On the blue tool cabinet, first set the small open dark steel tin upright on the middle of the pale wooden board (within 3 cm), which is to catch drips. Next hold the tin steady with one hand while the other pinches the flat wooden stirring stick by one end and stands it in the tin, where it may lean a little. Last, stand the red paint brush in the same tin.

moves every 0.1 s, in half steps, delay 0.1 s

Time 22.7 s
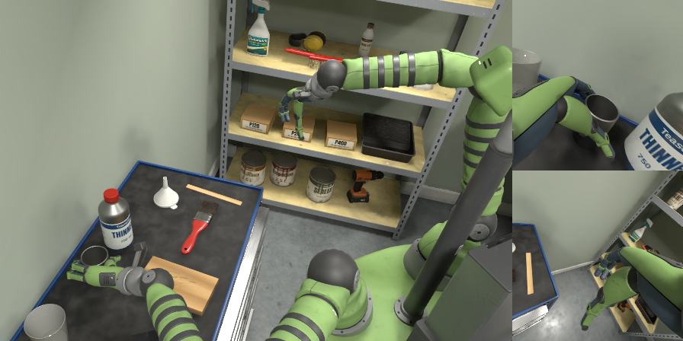C540 R549684519500600500456500590084t515491643i523590644m506590644e655613479 L420742430465558574593511535079t515509643i523416644m506414644e515699319

Lt500494502i500503500m500502500
Lt500487503i500506499m500504499
Lt500485504i499509499m500506499
Lt500488503
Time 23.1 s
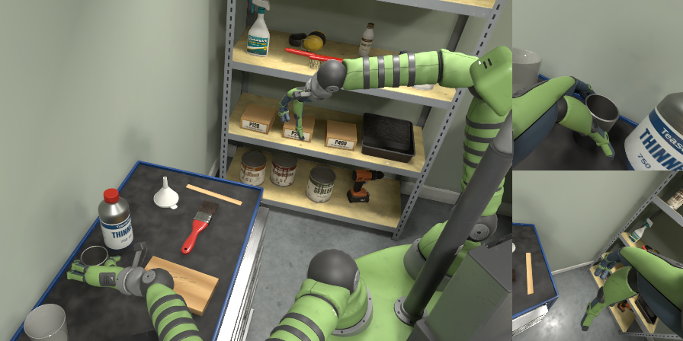C540 R549684519500600500456500590084t515491643i523590644m506590644e655613479 L420742430465558574593511536076t515506644i523417644m506414644e515699319

R504498499 Li499510499m500507499
Lm500508499
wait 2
R500504498500494500500t500503501i500497500m500497500 L506482501
R493510498500486500500t500508502i500492500m500492500 L514466499500502500500e513470495
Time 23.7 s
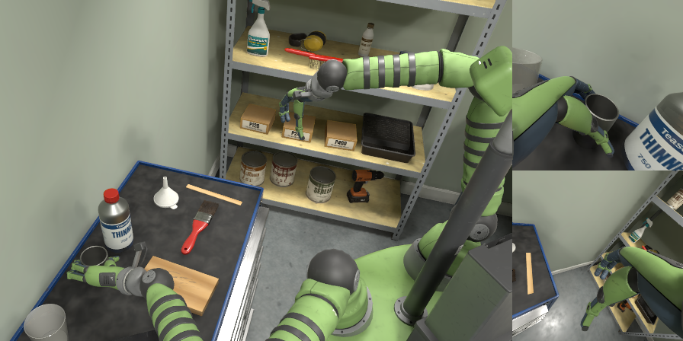C540 R549684519500600500456500590083t515492643i523590644m506590644e655613479 L420742430465558574593511536074t515505645i523417644m506414644e515698319

R484520494500474500500t500512502i500488500m500488500 L536446496500514500500e536442487
R477528491500466498500t500511502i500488500m500488500 L560440492500528500500
R472534488500460498500t500511501i500488500m500488500 L579444487500538500500
R470536487500456498500t500512501i500488500m500488500 L587456485502542500500
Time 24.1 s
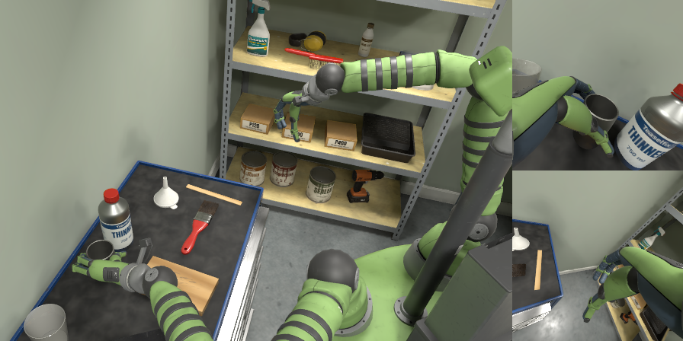C540 R545689517502600500439501580054t515506646i523574644m506575644e654614481 L429732429475558578597511523074t515505645i523417644m506414644e524685316

R468536487500456498500t500512501i500488500m500488500 L591470485502544500500
R468536487500454498500t500512501i500488500m500488500 L591478486502546500500
R469536489500456498500t500512500i500489500m500489500 L591486486500546500500
R471538490500456500500t500509500i500494500m500495500 L593492486500546500500
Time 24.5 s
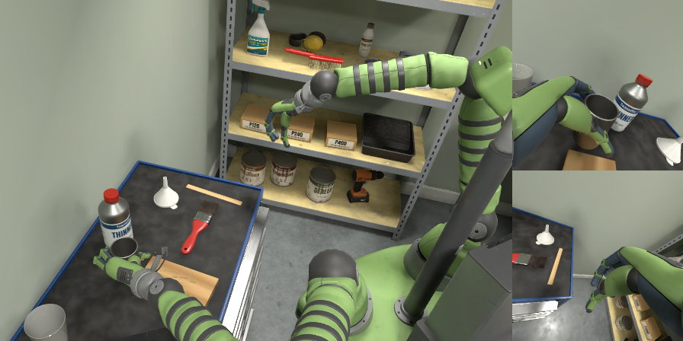C540 R539696515504600501420502560023t515521647i523559644m506559644e650616486 L446728427497557582599511496074t515505645i523417644m506414644e537669316

R471536489500456500500t500504500i500497500m500496500 L593500486500546500500t501491502
R470538487500454500500i500498499 L593506486500546500500
R470536487500454498500t500505500i499495498m500497499 L593518486500542500500
R471538489500456498500t500500499i500499500m500499500 L591528486500536500500
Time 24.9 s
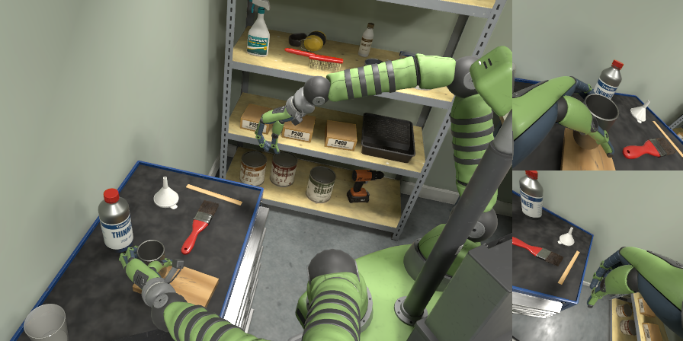C540 R533702513504600502406503535013t515526647i523554643m506555644e647620494 L463729424519558580595511469074t515505645i523417644m506414644e544661318

R471538489500456498500t500505500i500497499m500498499 L573534489502524500500
R471538489500456498500t500499500i500502501m500501500 L550534492
R472540488500456498500 L526526496
R472540488500456498500 L512516499
